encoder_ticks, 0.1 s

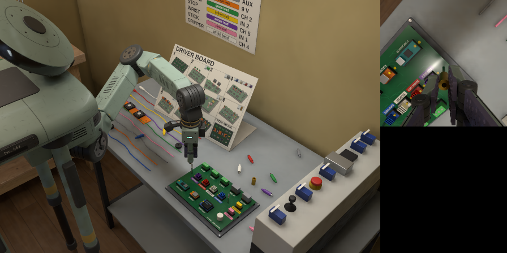R joints -28 110 69 126 61 95 123, 488 -226 109, 0 1 -100, 71 70 1, 11. Torso joints 615. Base. Camera -126 -913 995, 51 58 -63, 74 -67 0
1729,3301,2828,3479,2745,3127,3443,11,615,0,0,2048

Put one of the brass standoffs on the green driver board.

1731,3301,2831,3478,2748,3127,3444,0,615,0,0,2048
